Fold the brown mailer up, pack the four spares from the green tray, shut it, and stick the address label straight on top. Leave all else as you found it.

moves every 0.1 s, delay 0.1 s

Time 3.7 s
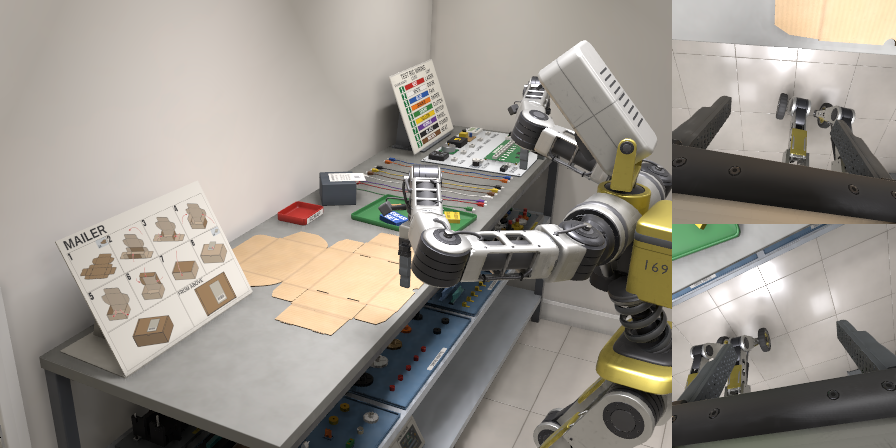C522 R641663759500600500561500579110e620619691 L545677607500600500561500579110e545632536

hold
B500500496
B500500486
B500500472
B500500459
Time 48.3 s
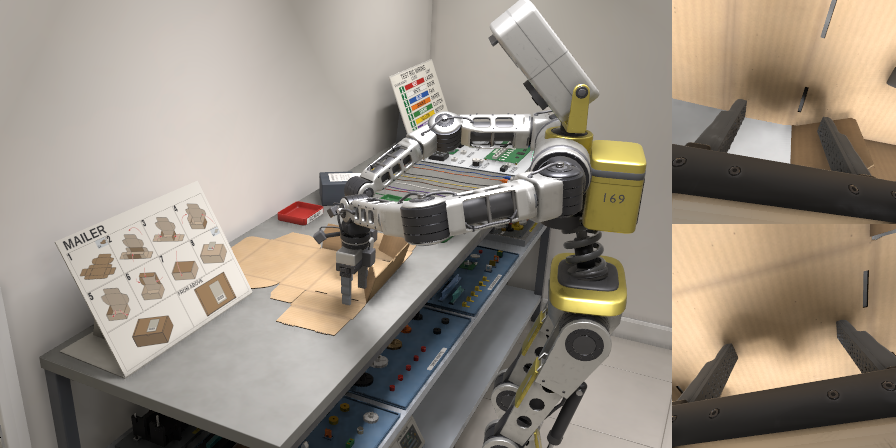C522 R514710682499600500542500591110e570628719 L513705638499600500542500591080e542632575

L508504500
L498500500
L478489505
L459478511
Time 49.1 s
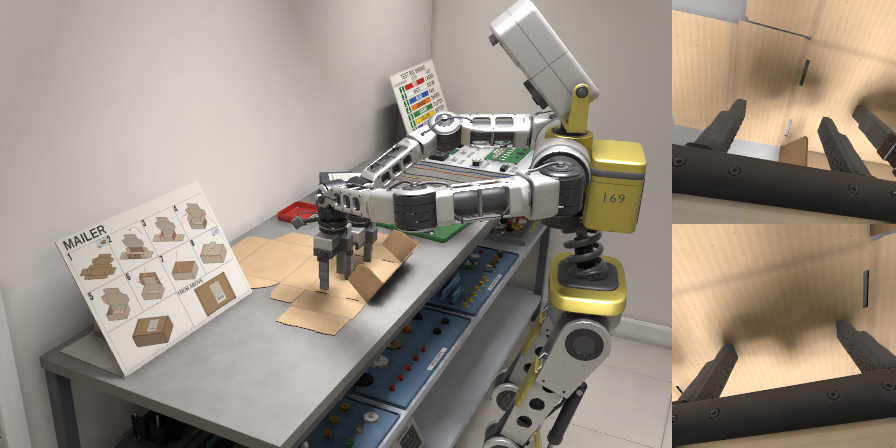C522 R514710682499600500542500591110e570627719 L492697645499600502542499591080e538630592

L452521506507499507500
L464535504507499506500
L480527501504500504500
L492511500
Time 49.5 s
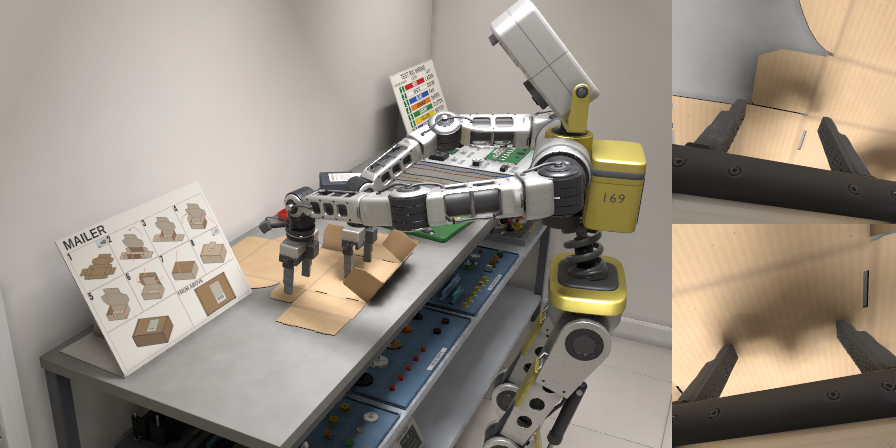C522 R514710682499600500542500591110e570627719 L474706647492599511542493591080e538638603

hold
hold
hold
L499502500
R503516500 L499505501
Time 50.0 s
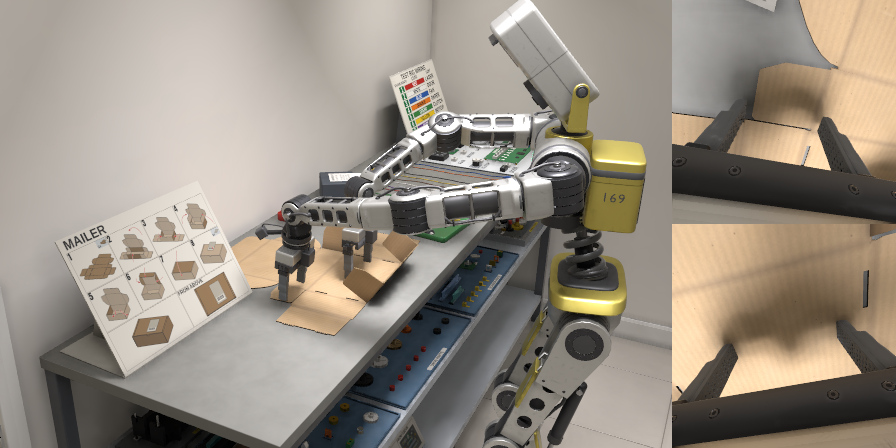C522 R514710682499600500542500591110e570627719 L474707647490599512542493591080e538638603

R503517500 L498511501501500500500
R503518500 L498512501
L498509502
L499506505
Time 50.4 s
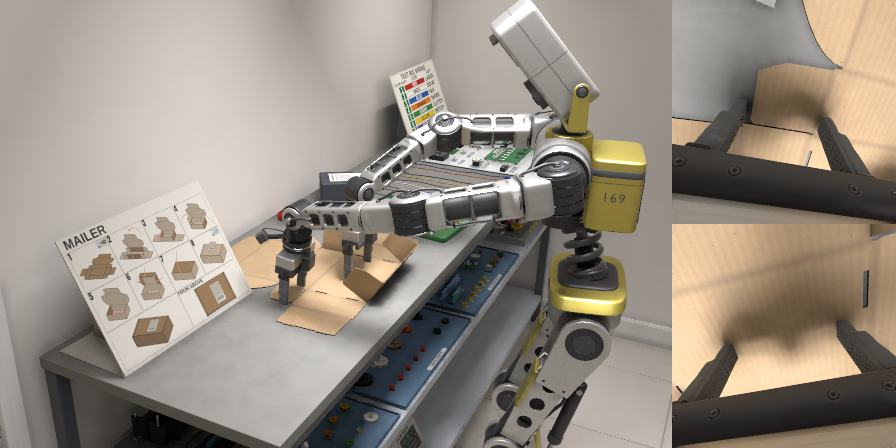C522 R514710682499600500542500591110e570628719 L474709647490599513542493590080e538640604

L502506509500501500500
L503501511
L503492511
L502482510e497487496
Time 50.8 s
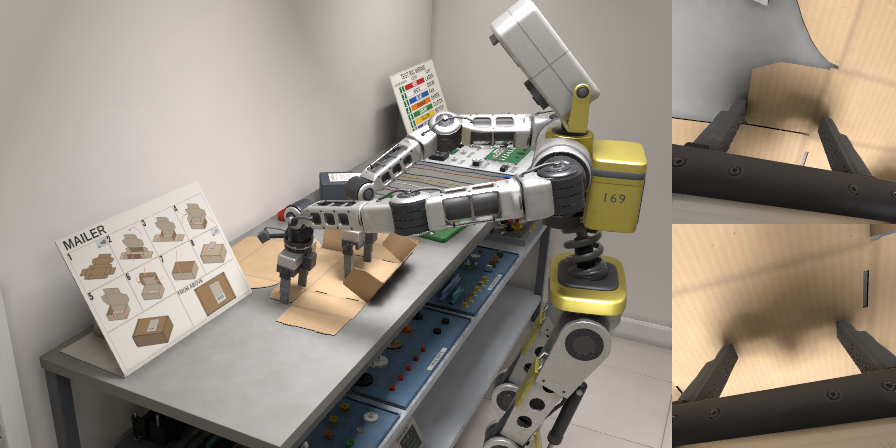C522 R514710682499600500542500591110e570628719 L474709649489599511542495591082e538639604

L504477513
L506478517
L507482520503501500500
L507485521503501501488
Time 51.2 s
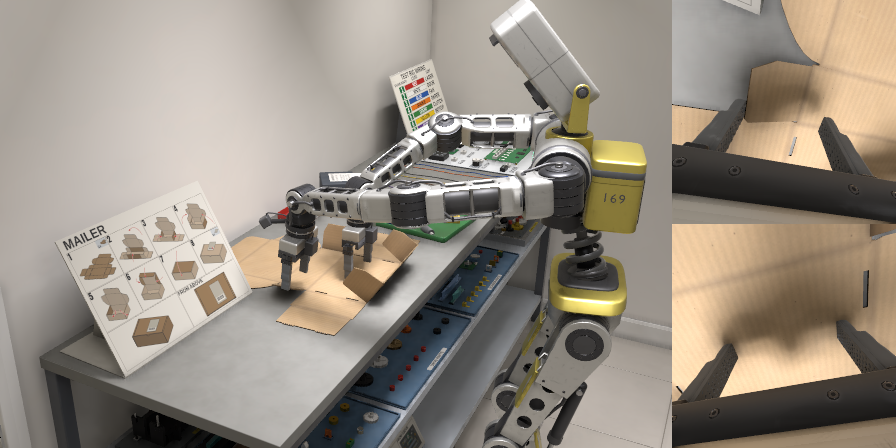C522 R514710682499600500542500591110e570628719 L475700651489599511542495591082e537634603

L507488522504500502500
L507494524505500503483
L506501521505501504500
L504511521505501505487
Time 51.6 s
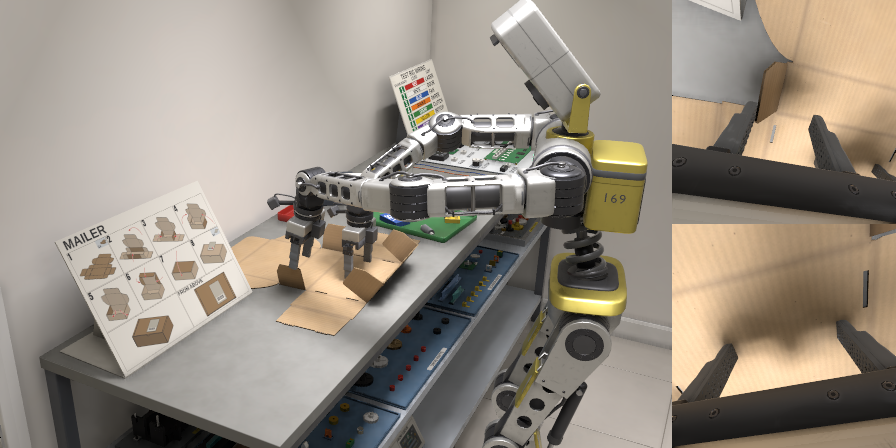C522 R514710682499600500542500591110e570628718 L479691660483598513542495591056e537629600

L503521520505500507500
L503530520504500506500e501511501
L503538520e502514511
L501542516
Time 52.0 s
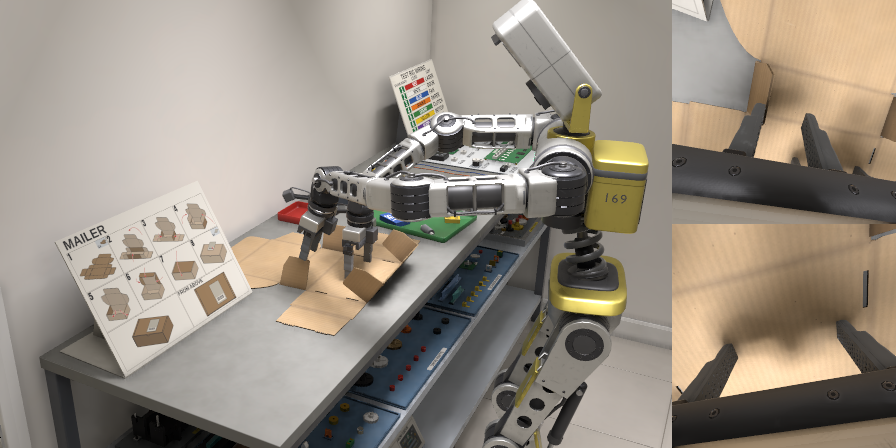C522 R514710682499600500542500591110e570628719 L483696668474595517542495591044e537633603

L505528517502501500500
L503522509
hold
L494497498
